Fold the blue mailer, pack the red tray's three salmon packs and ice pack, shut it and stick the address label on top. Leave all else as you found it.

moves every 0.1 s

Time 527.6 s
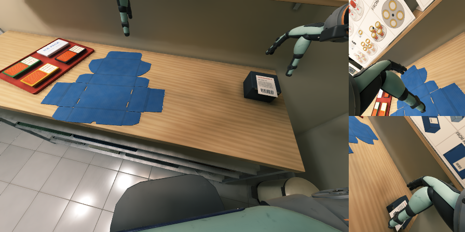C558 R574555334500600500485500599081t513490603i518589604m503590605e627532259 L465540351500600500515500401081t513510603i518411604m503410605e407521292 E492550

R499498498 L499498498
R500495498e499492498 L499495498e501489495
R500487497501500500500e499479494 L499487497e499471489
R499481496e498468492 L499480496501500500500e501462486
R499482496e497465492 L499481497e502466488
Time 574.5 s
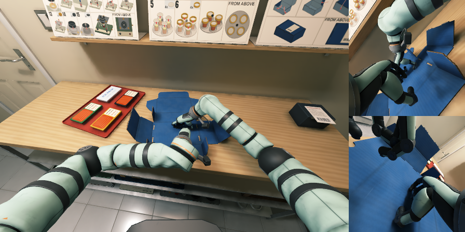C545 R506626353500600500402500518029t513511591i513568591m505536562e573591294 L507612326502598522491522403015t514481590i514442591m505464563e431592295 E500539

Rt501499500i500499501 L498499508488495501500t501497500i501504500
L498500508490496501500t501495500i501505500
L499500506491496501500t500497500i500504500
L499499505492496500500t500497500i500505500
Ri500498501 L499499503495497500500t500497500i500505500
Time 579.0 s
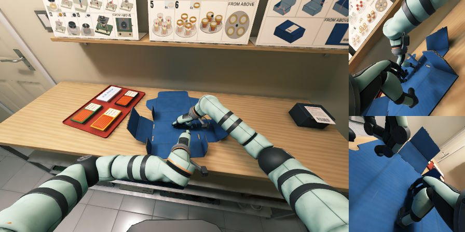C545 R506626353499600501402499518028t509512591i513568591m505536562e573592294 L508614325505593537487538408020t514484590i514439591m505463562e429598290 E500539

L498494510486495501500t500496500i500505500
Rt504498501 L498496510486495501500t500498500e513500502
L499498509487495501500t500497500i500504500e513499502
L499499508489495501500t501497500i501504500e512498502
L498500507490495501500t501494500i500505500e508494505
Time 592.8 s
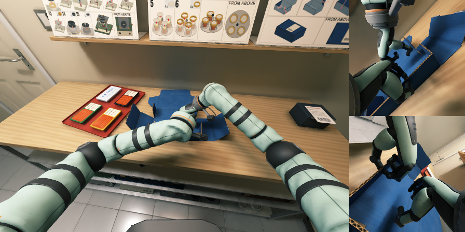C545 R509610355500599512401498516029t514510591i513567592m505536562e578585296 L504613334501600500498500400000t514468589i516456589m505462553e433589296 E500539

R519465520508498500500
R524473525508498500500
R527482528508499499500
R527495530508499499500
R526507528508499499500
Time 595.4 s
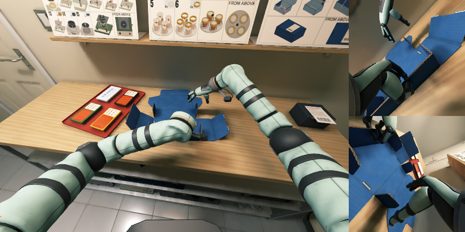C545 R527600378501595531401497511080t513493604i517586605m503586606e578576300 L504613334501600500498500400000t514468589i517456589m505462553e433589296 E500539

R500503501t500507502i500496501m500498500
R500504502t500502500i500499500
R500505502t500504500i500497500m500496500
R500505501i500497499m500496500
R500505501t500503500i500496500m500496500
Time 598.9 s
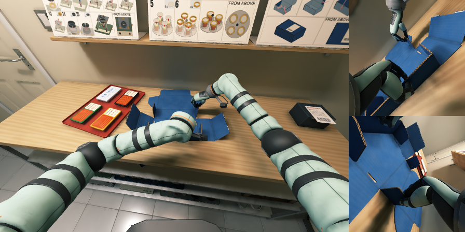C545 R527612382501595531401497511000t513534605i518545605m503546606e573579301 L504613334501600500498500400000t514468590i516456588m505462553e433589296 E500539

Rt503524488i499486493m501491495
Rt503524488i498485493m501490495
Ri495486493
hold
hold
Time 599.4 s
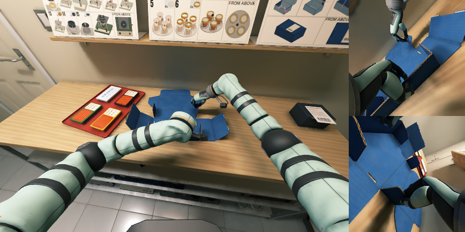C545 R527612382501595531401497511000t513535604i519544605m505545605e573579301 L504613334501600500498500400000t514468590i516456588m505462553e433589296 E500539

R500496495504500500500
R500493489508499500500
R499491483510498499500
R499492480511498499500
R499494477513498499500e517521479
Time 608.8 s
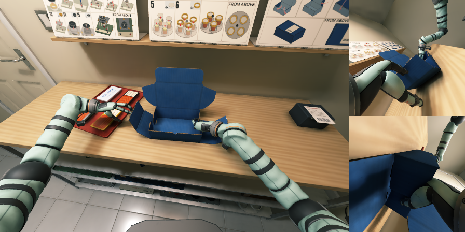C545 R526615357501546589400500501000t511534604i522545606m503544605e591610263 L437605356560580508421560489070t512501605i517421607m504417605e396590282 E500539

L503503505500502500500t500496500i500503498m500505500
L503503505500502501500t500496500i500503498m500505500
L503503505500502501500t500495500i500500499m500505500
L506502504500502500500i500502500m500505500
L511500503t500496500i500503500m500502500
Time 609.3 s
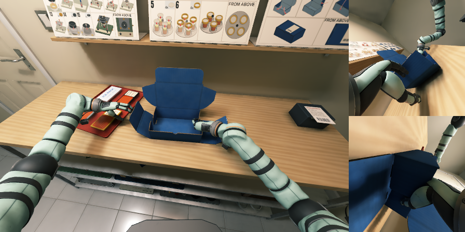C545 R526615356501546589400500501000t511534604i522545606m503544605e591610263 L439607359560580505421560492058t512495605i517425605m504424605e400588286 E500539

L519493501500501501500t501487500i500510500m500504500
L525487498t500497500i500502500m500501500
L530486497t500503500i500498500m500501500
L533487497
L534492497
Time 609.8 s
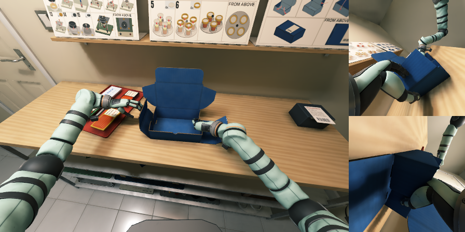C545 R526615357501546589400500501000t511534604i522545606m503544605e591610263 L453602358559581505420559493052t512493605i517428605m504427605e403590287 E500539

L534497496
L534503496i500498500
L533508497500500500500
L530512496501502505500i501499500
L524514494502505510500t500498500i500502500m500502500
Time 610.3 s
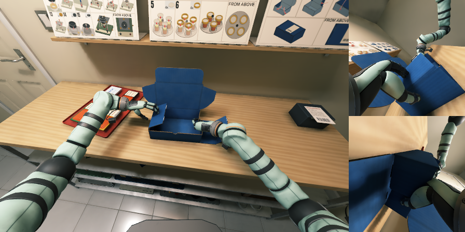C545 R526615357501546589400500501000t511534604i522545606m503544605e591610263 L471605356557582504418557495055t512494605i518426605m504427605e410594287 E500539

L514515496505506511500t500496500m500501500
L505514499509506511500t501488499i500508500m500504500
L501512500510505509500t501490499i500506500
L500510500509504508500t500494500m500504500
L500508500508503507500i500504500
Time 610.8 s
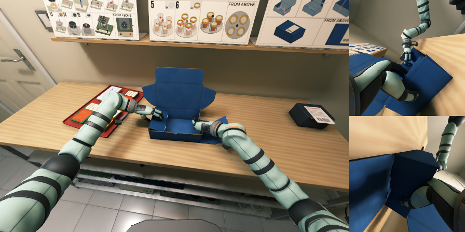C545 R526615357501546589400500501000t511534604i522545606m503544605e591610263 L473612356541590512409540510043t513487604i517431605m504431605e412594288 E500539

L500506500508502506500t500496500i500505500m500504500
L499505501508501505500t500495500i500505500
L499505501508501505500i500505500m500503500
L499504501508500504500t500495499i500505499m500503500
L498503501509499504500t500494499i500506499m500504500
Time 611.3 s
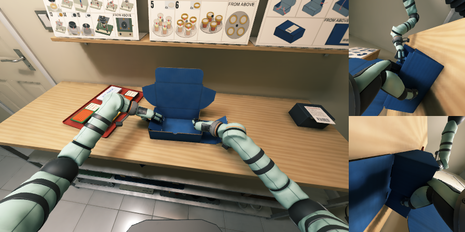C545 R526615357501546589400500501000t511534604i522545606m503544605e591610263 L472615356533591526406529517034t513483604i517436605m504436605e411596286 E500539

L498503501509499504500t500493499i500506499m500504500
L499503500509498503500t499493499i500507499m500504499
L499502500509498503500t499493499i500508499m500503499
L499502501509498504500t500493499i500508499m500503500
L499503502509497505500t500492499i500509499m500504500
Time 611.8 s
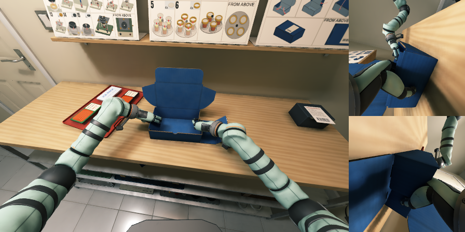C545 R526615357501546589400500501000t511534604i522545606m503544605e591610263 L471617357525587543404519518024t513477604i518439605m504441604e409600282 E500539

L499503502509497505500t500492498i500511498m500504499
L499502502506498503500t500490498i500512498m500505499
Lt500490497i499513497m500505499
Lt500489497i499513497m500505499
Lt500487496i499513496m500506498
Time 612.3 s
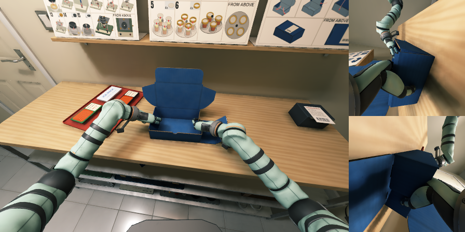C545 R526615357501546589400500501000t511534604i522545606m503544605e591610264 L471617358520584551402513517017t513474603i518443605m504444604e408602280 E500539

Lt500487496i499513496
L500502501502498502500t500485495i499514496m500506498
L500502501504497503500
L500502501504497504500t501484494i500515496m500506498
L501502502505497504500t502483494m500507498
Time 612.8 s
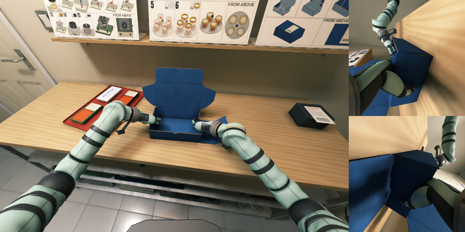C545 R526615357501546589400500501000t511534604i522545606m503544605e591610264 L471618358515582555401508514013t512472603i518446604m503447604e408603279 E500539

L501502502505497503500t503482494i499515495
L501502502505497503500t503481493m500506498
L502503502505497504500t503479492i499515495m501507498
L502504502504497504500t503479491i499515494m501508497
L502507501504497503500t504478490i499515494
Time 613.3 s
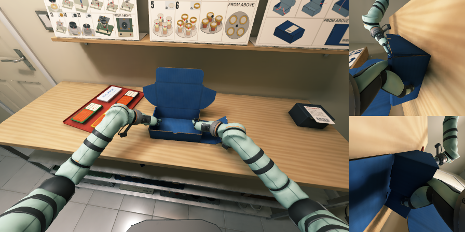C545 R526615357501546589400500501000t511534604i522545606m503544605e591610264 L471618358506577564400501509008t511471603i518450604m504450604e409605277 E500539

L502511501504498503500t505477490
L502514501503498503500
L502517501503498502500t504482493i499508497m500503499
L502517502t502493498i500501500m500499500
Lt501500500i500497501m500498501
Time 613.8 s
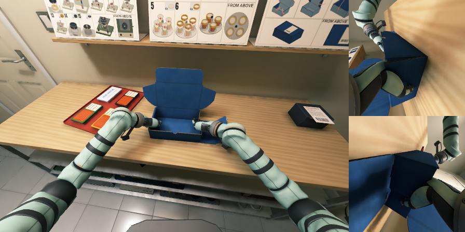C545 R526615358501546589400500501000t511534604i522545606m503544605e591611265 L471620359500574567400496504005t508472603i517455602m504453602e410607276 E500539

L500513503502501500500i501496501m500497501
L500512503t502499499m500497500
Li500499500m500498500
hold
Lt502497499
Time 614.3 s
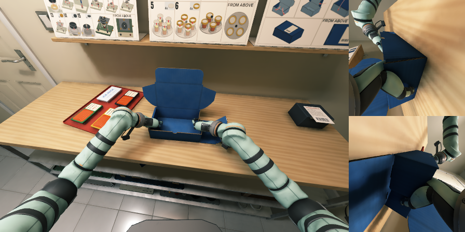C545 R526615357501547588400500501000t511534604i522545606m503544605e590611264 L471621358500576565400496505012t509475603i518451603m504450603e410606276 E500539

Lt502496499
Lt502496499
Lt502495499
hold
Lt502495499
Lt502494499
hold
Lt503494499
hold
Lt503494498
Lt502493498
hold
Lt502493498
L499510503t502495498i500498500m500497500
L499505503t503504500i500489501m500489501
L498497502t504508501i500487502m500488502
L498482499t504510502i500489502m499490502e497500499
L498466496t503510501i500494501e495494505
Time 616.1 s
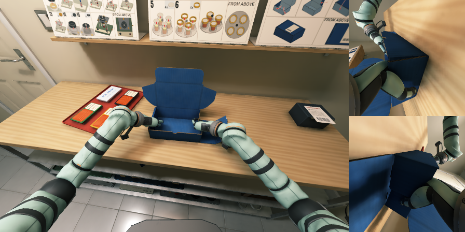C545 R526614357501547588400500501000t511534604i523545606m503544605e591610263 L471619358500575566400495505026t513479603i517441605m504439604e409606276 E500539

L500458494t500506500i500497500e493487510
L501458494500500499500t498495500i500503500m500503500
L506465495494498497500i500509500m500509500
L513472497487496494500t499492500i500508500
L520480498485495493500t500493499i500504499m500502499
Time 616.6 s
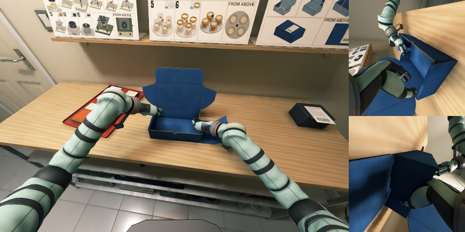C545 R526615357501546589400500501000t511534604i523545606m503544605e591610263 L473597354502580561400501502023t513479604i517444605m503443605e407596284 E500539

L526488498484495493500t500500501i500501500m500502500
L529496498484496493500t500498500i500503500m500503500
L529503499485496493500t500501500i500500501m500500501e523497512
L527509500485495494500t501487497i500507498m500504499e523501508
L525514501484495494500t500499500i500501500m500502500
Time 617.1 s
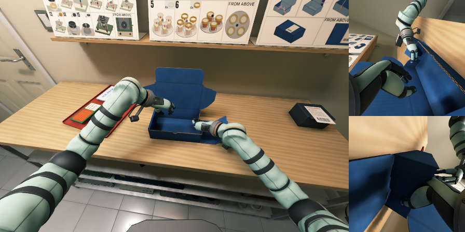C545 R526614356501547588400500501000t511534604i523545606m503544605e591610263 L488597353508593535401512490015t513474604i517447605m503445605e417592292 E500539

L522519502484495493500t500495499i500504499m500503499
L518522503485495493500t501488496i500509497m500505498
L512525503485495493500t500499500i500501500m500501500
L508526502486495493500t499506502i500496502m500498501
L504516501492497496500
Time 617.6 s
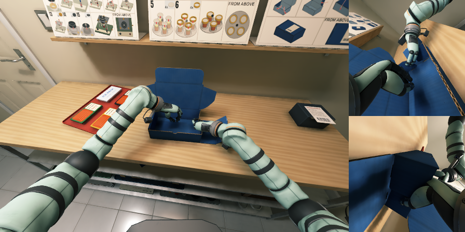C545 R526614356501547588400500501000t511534604i523545606m503544605e591610263 L497608353518598509404519478003t514467602i518452604m503450604e426595292 E500539

L501505501
hold
Li500499500
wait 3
L499499500
hold
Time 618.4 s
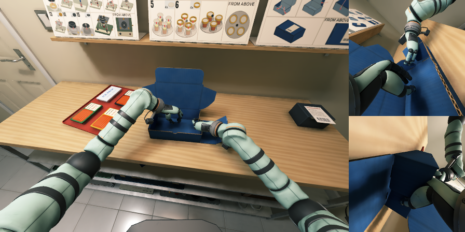C545 R526614356501547588400500501000t511534604i523545606m503544605e591610263 L498611353520598505405520475014t512474604i518447606m503447605e426595292 E500539

hold
hold
Rt502513495i496492496m501496498 L501513500
R500505501t500499500i500499500m500499500 L503525500
Ri501501500m500501500 L503524500
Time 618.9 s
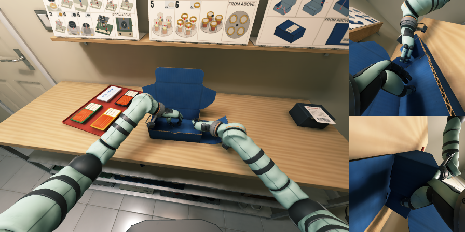C545 R526615356501547588400500501000t511532605i522546606m503544605e591610263 L498618353520598505405520475014t513474604i518447606m503447605e427597290 E500539

R500504501t500499500i501501500m500502500 L501519500
R501502500t500499500i500502500m500503500 L501514499500500500500
Rt500498500i500503500m500503500 L500510499
R500501500t501492499i499508499m500508500 L500509499
R500499500502500501500t502498499i498502499m500502500
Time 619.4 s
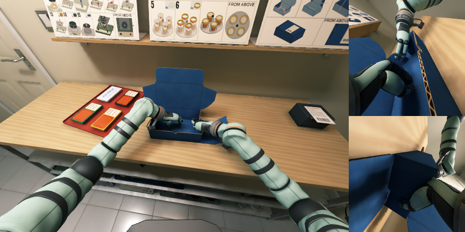C545 R526615357501546589400500501008t511529605i523550606m503549605e591610264 L498622354520598505405520475011t512471603i518447606m503447605e428599289 E500539

R502486495497500504500t502494499i497505500m500506500e502499500 L502508500t501504502
R504473490492500506500t501491500i497508500m500509500e508493505 Lt501505502
R507469490489500508500t500490500i498510500m500510500e513486509
R511470492487500510500i498507500e516482511 Lt501506502
R514473494486500510500e519480510
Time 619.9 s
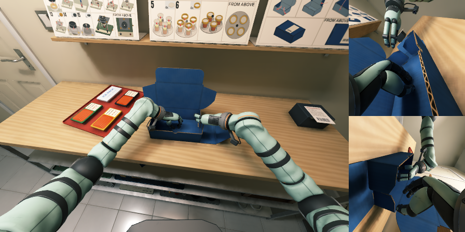C545 R528602352494559580401488502030t512518604i519561605m503560605e597605266 L498622354519598505405520475011t512471604i518447606m503447605e428599289 E500539

R518476495485500510500e520478507 Lt501507502
R522478495485500510500e521478503
R526483495485500510500 Lt501507502
R529489497485500510500 Lt501508502
R530492498485500510500 Lt502508502
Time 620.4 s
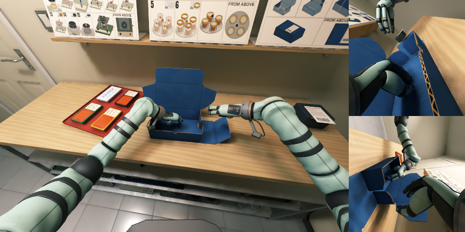C545 R542593348480578559405470509032t512517604i518562605m503561605e608594267 L498622354519598505405520475012t512472604i518447606m503447605e428599289 E500539

R530496498485500511500 Lt502508502
R530501498486500510500 Lt502509502
R529505498486499510500 L501509499
R528508498486500510500
R527512499486500510500
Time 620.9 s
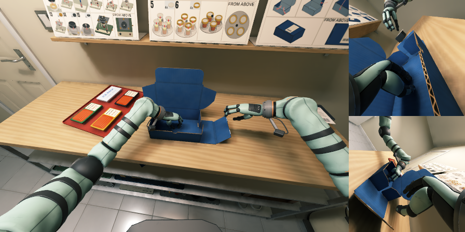C545 R556595345465585539412456517032t512517604i518562605m503561605e614589262 L498622354519598505405520475013t512473604i518447606m503447605e428599289 E500539

R524516500485500509500 Lt502509503
R516521502485500509500
R508524503487500509500 Lt503510502
R502515502492500505500 Lt503510502
R499504501497500501500
